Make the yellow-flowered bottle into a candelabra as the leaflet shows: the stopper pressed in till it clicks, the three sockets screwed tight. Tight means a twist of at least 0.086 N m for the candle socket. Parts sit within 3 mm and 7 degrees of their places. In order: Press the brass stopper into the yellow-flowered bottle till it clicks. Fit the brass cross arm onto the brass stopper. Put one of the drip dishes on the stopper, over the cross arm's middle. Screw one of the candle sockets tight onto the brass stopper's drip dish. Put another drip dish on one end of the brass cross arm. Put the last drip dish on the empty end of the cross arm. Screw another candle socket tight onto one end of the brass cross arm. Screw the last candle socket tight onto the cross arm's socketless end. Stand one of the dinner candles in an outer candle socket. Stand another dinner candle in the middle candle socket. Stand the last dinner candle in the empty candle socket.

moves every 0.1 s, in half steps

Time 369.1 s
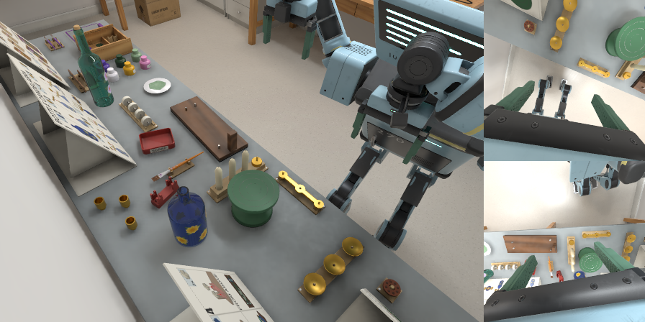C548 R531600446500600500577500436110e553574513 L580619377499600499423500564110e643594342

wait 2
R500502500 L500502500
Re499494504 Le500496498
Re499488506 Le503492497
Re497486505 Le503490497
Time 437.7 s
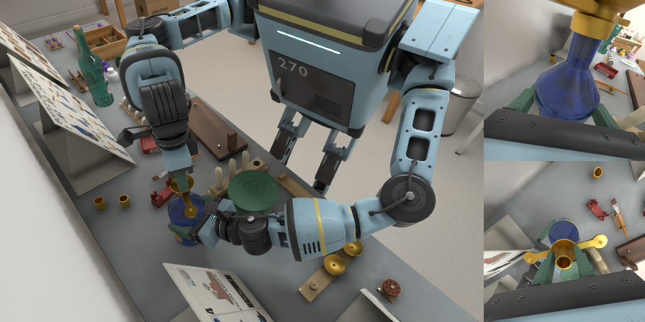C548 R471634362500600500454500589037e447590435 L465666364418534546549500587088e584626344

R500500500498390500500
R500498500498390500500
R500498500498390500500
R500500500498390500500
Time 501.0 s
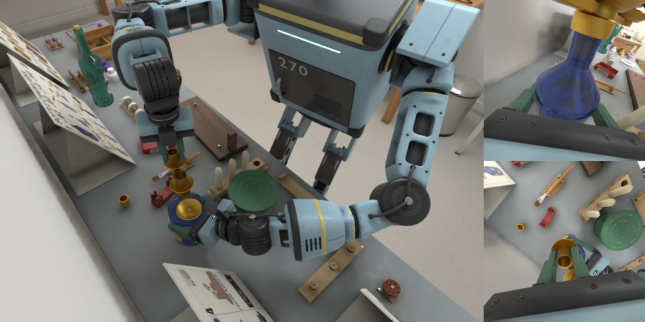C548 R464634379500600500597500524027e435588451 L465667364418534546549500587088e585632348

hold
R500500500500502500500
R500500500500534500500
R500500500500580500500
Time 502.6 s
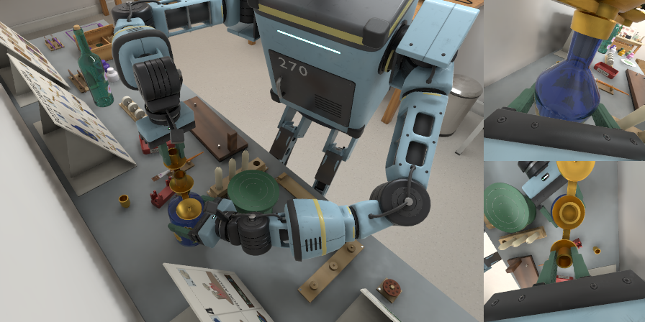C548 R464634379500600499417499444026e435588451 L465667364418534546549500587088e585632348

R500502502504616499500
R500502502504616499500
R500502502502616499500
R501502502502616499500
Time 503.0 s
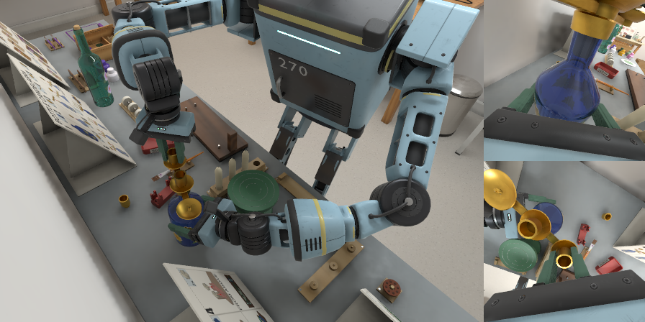C548 R464634379499600499404500528026e435588451 L465666364418534546549500587088e585632348

R501502502502616499500
R502502500502614499500
R500502500502614499500e500494500
R500502500502616499500
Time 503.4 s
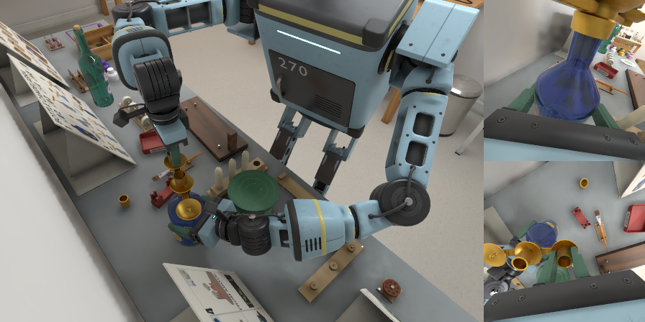C548 R464634379500600499459500591026e435588451 L465667364418534547550500587088e585633348

R500502502502616499500
R502502500502614499500
R502502500502598499500
R500502500502574499500
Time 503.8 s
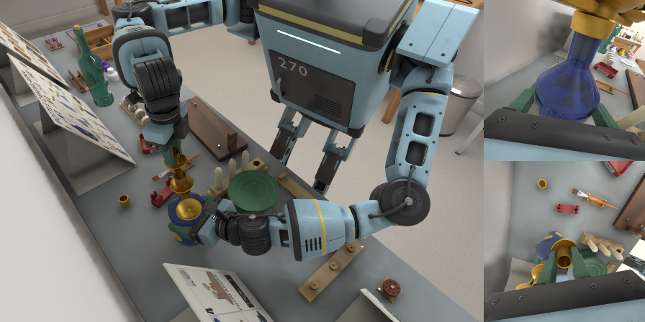C548 R464634379500600499534501594026e435588451 L465667364418534547550500587088e585633348

R500502500502544499500
hold
hold
R500502500502502500516
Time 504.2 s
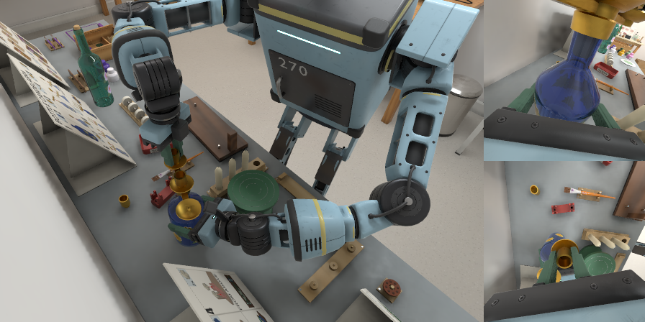C548 R464634379500600499546501589026e435588451 L465667364418534547550500587088e585633348

hold
hold
hold
R500498500
R500488500
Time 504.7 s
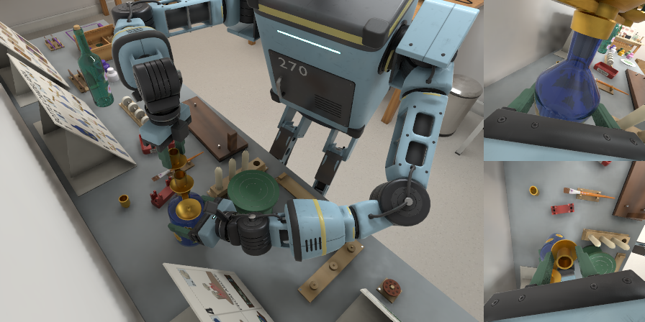C548 R464634379500600500546500589042e435588451 L465667364418534547550500587088e585633348

R500474500
R496450499500494500500
R490430500500488500500
R475442502498474500500
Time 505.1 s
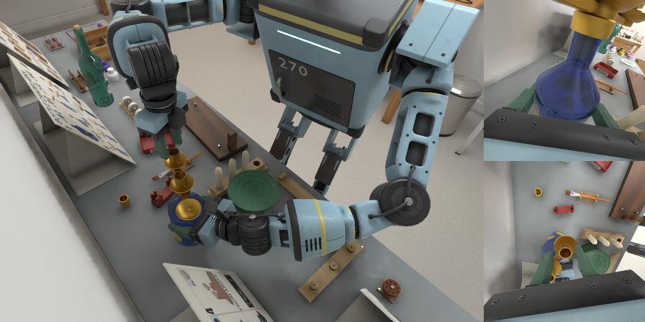C548 R463624379500600500543500590042e435583450 L465667364418534547550500587088e585633348

R454478503500454500500
R441514506500444500500
R439542506500442500500
R441562504500440500500
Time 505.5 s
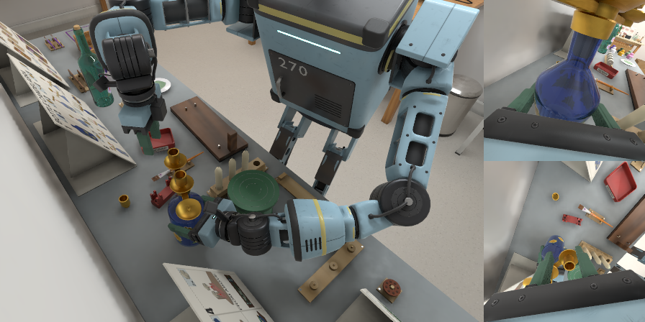C548 R452625380500600500506500600042e433584454 L465667364418534547550500587088e585633348

R441572504498440500500
R441580506498442500500
R441584506498442501500
R443586505498442501500
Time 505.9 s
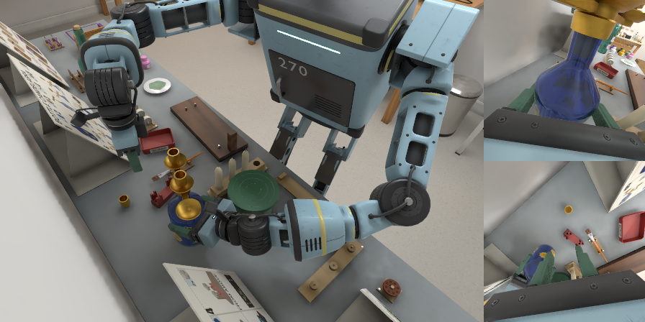C548 R439642381500600500462500592042e432592458 L465667364418534546550500587088e585633348

R443586505500442502500
R445584505500444502500e501526504
R448582504498448500500
R453580505498454500500
